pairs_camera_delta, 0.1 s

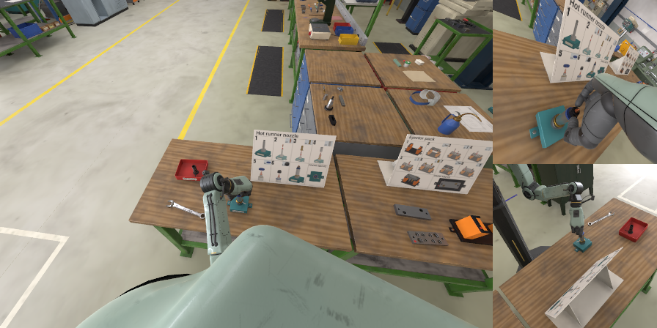R -32 146 908, 0 62 78, 83 -44 35, 16, tips 22 31 128, 23 80 130, 8 53 80, -13 50 71. Base. Head -62 52. Camera 926, 0 -62 -79

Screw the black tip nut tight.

position x=+1 y=-1 z=+2 rotation rx=+0.5 ry=-11.3 rz=-14.4 grip=-1 thumb thumb_x=+0 thumb_y=+1 thumb_z=+1 index index_x=+0 index_y=+1 index_z=+0 middle middle_x=+0 middle_y=-1 middle_z=+8 ring ring_x=+0 ring_y=-2 ring_z=+7 | base forward=+0 left=+0 turn_left=+0.0
